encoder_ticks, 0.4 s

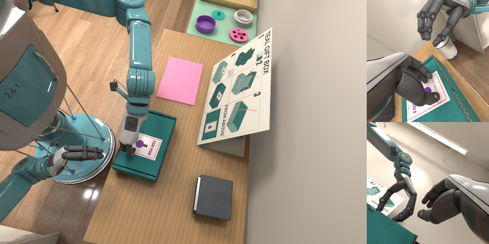R joints 42 57 -96 129 -95 -77 117, 417 -141 127, 93 32 -21, 19 7 98, 16, tips 15 31 125, 21 62 125, 4 62 125. L joints 93 16 -89 87 95 -52 -22, 490 -66 87, 0 -1 -100, -2 100 -1, 35, tips 15 -21 124, 21 -72 125, 4 -71 125. Torso joints 223. Base. Camera 631 -239 691, 1 43 -90, 97 21 12
2530,2696,951,3510,963,1167,3383,16,15,31,125,21,62,125,4,62,125,3108,2228,1031,3040,3127,1451,1798,35,15,-21,124,21,-72,125,4,-71,125,223,0,0,2048

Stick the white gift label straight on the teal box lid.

2540,2743,950,3532,948,1178,3422,61,15,7,125,21,86,125,4,87,125,3147,2300,1058,3099,3165,1428,1812,84,16,4,124,21,-98,125,4,-98,125,223,0,0,2048
